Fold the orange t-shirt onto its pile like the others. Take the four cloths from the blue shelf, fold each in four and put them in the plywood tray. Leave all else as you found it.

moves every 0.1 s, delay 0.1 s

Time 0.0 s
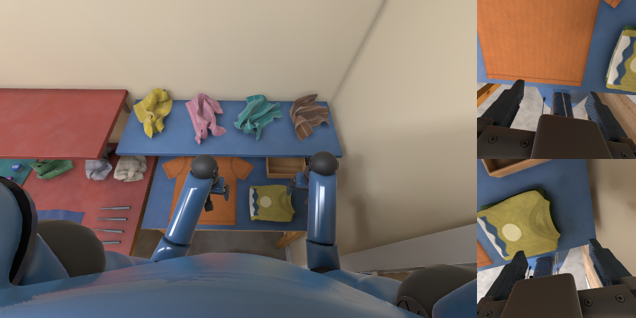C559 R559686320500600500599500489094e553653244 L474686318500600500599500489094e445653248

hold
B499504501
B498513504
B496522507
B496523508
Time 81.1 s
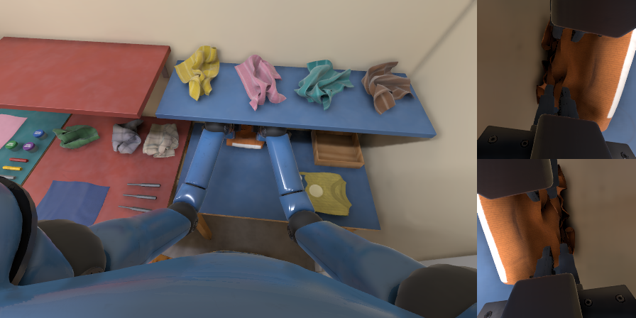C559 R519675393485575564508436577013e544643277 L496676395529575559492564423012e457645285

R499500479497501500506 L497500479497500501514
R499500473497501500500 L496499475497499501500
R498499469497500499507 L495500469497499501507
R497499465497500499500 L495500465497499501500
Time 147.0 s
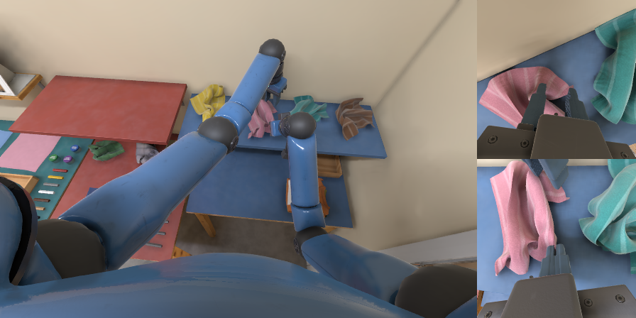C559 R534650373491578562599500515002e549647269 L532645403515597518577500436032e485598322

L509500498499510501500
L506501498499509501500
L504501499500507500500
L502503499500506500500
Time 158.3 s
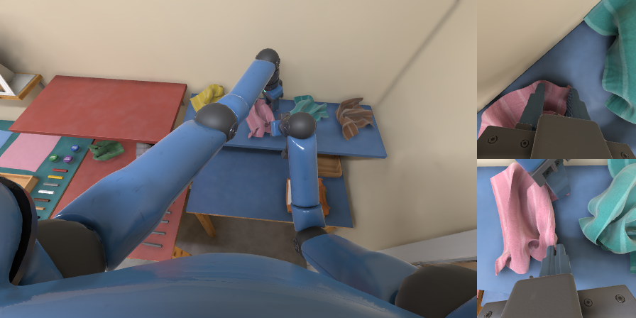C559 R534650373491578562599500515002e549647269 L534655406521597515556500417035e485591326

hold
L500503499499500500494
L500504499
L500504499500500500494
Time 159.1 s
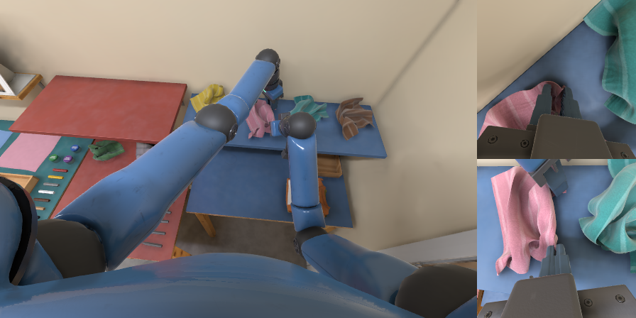C559 R534650373491578562599500515002e549647269 L534655405521597515556500417018e485591326

L500503498
L500504499499500500497
hold
L500503498499500500497
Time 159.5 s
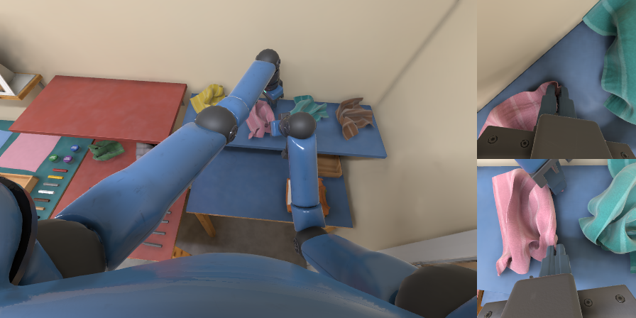C559 R534650373491578562599500515002e549647269 L534655405521597515556501417007e485592326

hold
L500504499
hold
L501504499500500500500
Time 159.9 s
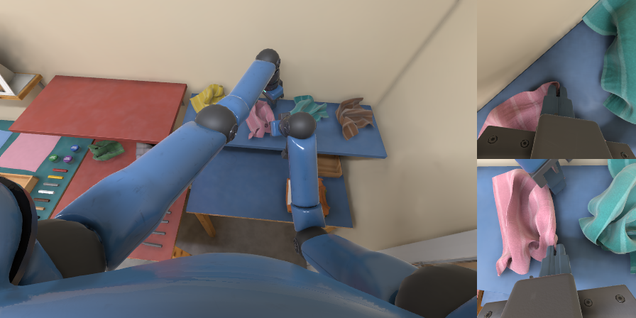C559 R534650373491578562599500515002e549647269 L534655405521597514556500417003e485592326

L501503499500500500490
hold
L500504499
hold
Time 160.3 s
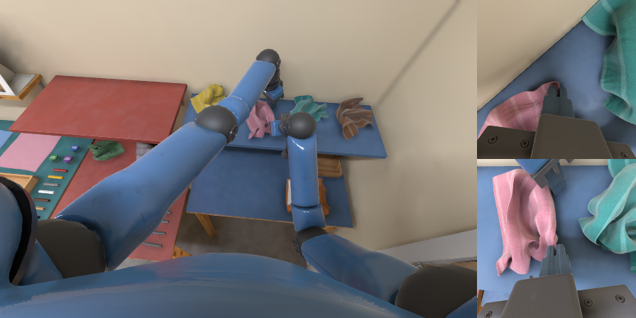C559 R534650373491578562599500515002e549647269 L534655405521597515556501417003e485592325

hold
L500503499
hold
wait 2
R500497500500499499500 L500497500500498499500
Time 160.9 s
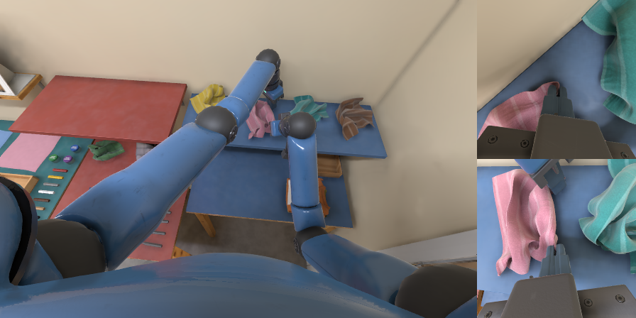C559 R534650373491578562599500515002e549647269 L534655405521597515556501417003e485593325

R500493499500498498500 L499490500501496498500
R500489497499496498500 L498481499502494497500
R500487496499495497500 L495476495503492496500
R501486495501494495500 L493475491503490496500
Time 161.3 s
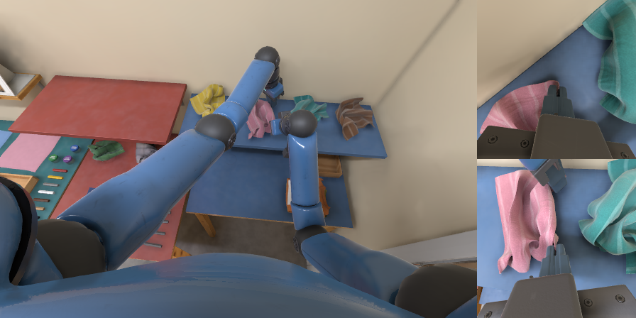C559 R534647372490578561598497520002e548646271 L533649404523595519561500421003e483602321

R501486494502492495500 L492477488502489496500
R500488494502492495500 L490480487502487497500
R501489494503492495500 L487484488503485499500
R501491494503491495500 L486488490503485501500
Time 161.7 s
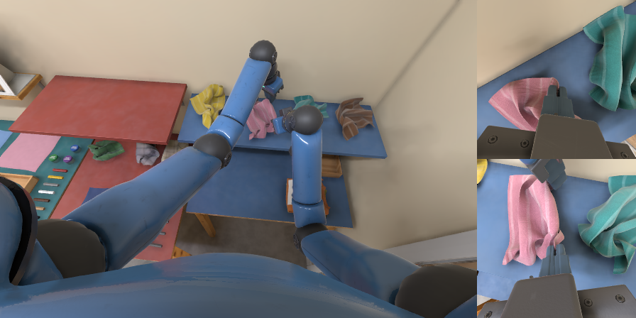C559 R534641370489578562595489530002e549646271 L529639400524593527575500434003e480613316

R501493494503492496500 L485490491503486502500
R500494494503493496500 L485491492503486501500
R500495494502492496500 L485491493503485501500
R500495493502492496500 L485492493503485501500
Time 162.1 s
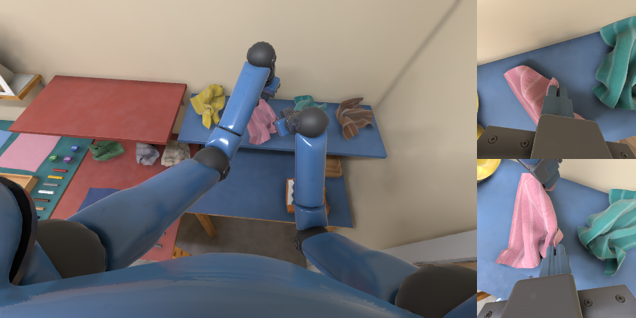C559 R535638367487576564590482540002e549647270 L523635396517592535586503450003e480618312

R500495493502493496500 L486492492504485500500
R500496494503493496500 L487493492504486499500
R500496494503493497500 L488493492504486498500
R500497494502493497500 L489494491504486496500
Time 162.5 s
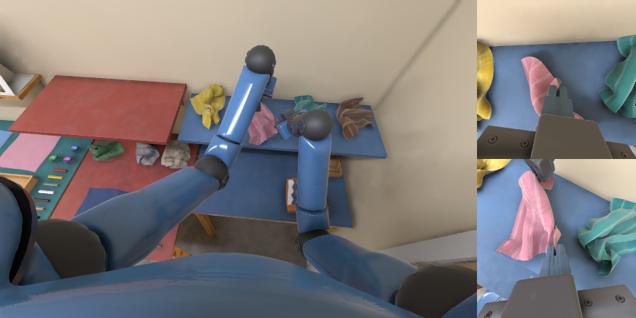C559 R535636364484574565584475549002e550648268 L517632393508590544595505471003e479622308

R500497494502493496500 L491495491503487495500
R499497494502493496500 L492496491503488493500
R499497495503493496500 L492496491503488491500
R500497495503494497500 L491497491502488491500
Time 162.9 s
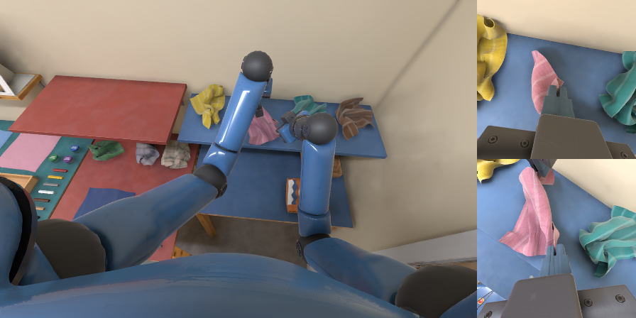C559 R534635361481573566575468557002e550648266 L512629388507586550600496493003e477628303

R500497495502495497500 L491498491502489490500
R499498495502494497500 L491498492502489490500
R499498495502494497500 L490498492501489490500
R500498496502495497500 L489499492500489490500
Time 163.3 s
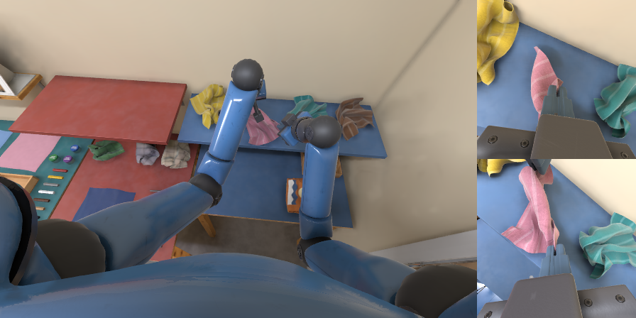C559 R534634359478571567568462563002e551649264 L508628385510583555598481510003e473633300

R500499496502495497500 L489499492500489489500
R499499495502495497500 L489500492500490489500
R499499495502495497500 L488500492500490490500
R500499495501495497500 L488501491499489490500
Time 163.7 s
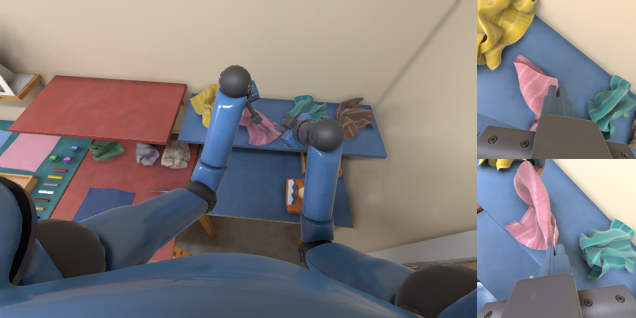C559 R534633357476570567562457566002e551650262 L503628381515581557590466525003e469637296

R500500495501495497500 L489501490499489489500
R499500495502495497500 L489502490499489489500
R499500495502495498500 L489502489499490490500
R499500494502494497500 L490502487499490490500
